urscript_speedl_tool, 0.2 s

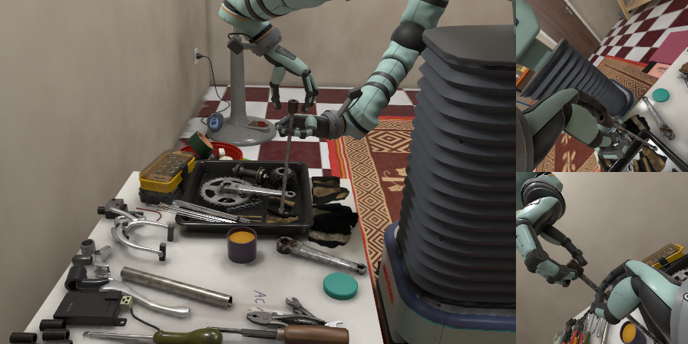R 57 364 855, -44 0 -90, -90 0 44, 0, tips 14 29 90, 16 44 91, 5 38 53. L 65 305 862, 0 100 -1, -99 0 17, 38, tips 12 -14 105, 17 -65 106, 4 -64 105. Camera 969, 0 46 89, 100 0 0

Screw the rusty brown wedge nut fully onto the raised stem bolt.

speedl(in_tool([0.000, 0.000, 0.000, 0.00, 0.00, 0.00]), a=5) # right
rq_move(254) # right
set_thumb([0.000, 0.000, 0.000]) # right
set_index([0.000, 0.000, 0.000]) # right
set_middle([0.000, 0.000, 0.000]) # right
speedl(in_tool([-0.005, -0.004, 0.000, 0.01, -0.02, -2.06]), a=5) # left
rq_move(133) # left
set_thumb([0.000, 0.000, 0.000]) # left
set_index([0.000, 0.000, 0.000]) # left
set_middle([0.000, 0.000, 0.000]) # left
